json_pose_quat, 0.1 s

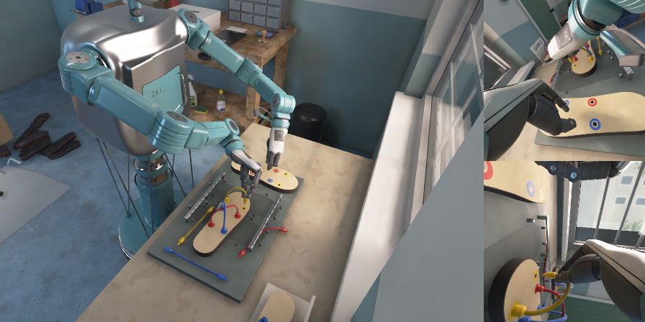R 530 -130 98, 21 -76 -62, 98 12 18, 0, tips 15 42 126, 16 56 127, 6 45 63. L 527 64 74, -13 -7 -99, -50 86 0, 9, tips 15 -30 125, 16 -64 126, 7 -44 75. Base. Camera 806 -745 817, -33 68 -65, 89 46 3
{"right": {"position": [0.530, -0.130, 0.098], "rotation": [0.376, 0.625, 0.646, -0.223], "gripper": 0.000, "thumb": [0.015, 0.042, 0.126], "index": [0.016, 0.056, 0.127], "middle": [0.006, 0.045, 0.063]}, "left": {"position": [0.527, 0.064, 0.074], "rotation": [0.074, 0.261, -0.962, 0.019], "gripper": 0.009, "thumb": [0.015, -0.030, 0.125], "index": [0.016, -0.064, 0.126], "middle": [0.007, -0.044, 0.075]}, "base": [0.000, 0.000, 0.000]}

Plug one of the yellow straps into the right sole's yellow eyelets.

{"right": {"position": [0.529, -0.141, 0.092], "rotation": [0.404, 0.580, 0.675, -0.210], "thumb": [0.016, 0.058, 0.121], "index": [0.019, 0.039, 0.120]}, "left": {"thumb": [0.015, -0.029, 0.125], "index": [0.015, -0.065, 0.126], "middle": [0.007, -0.044, 0.074]}}
